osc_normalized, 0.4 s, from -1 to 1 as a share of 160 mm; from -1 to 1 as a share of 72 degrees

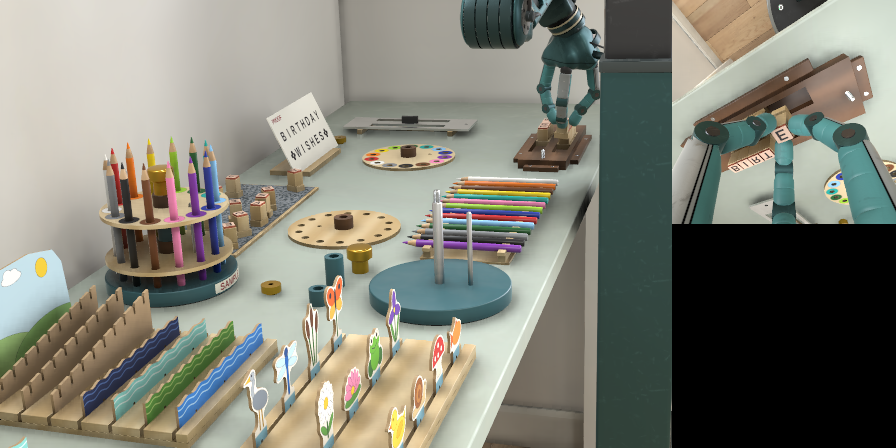R 21 -259 68, 11 -4 -99, 88 47 8, 15, tips 0 -17 152, 12 7 152, -15 9 153. Base. Camera -179 1640 515, 30 -90 -31, -95 -29 -6

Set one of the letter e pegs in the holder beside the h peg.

[0.001, 0.002, -0.074, 0.000, 0.000, 0.000, 0.99, 0.000, 0.000, 0.000, 0.000, 0.000, 0.000, 0.002, -0.006, 0.000, 0.000, 0.000, 0.000]
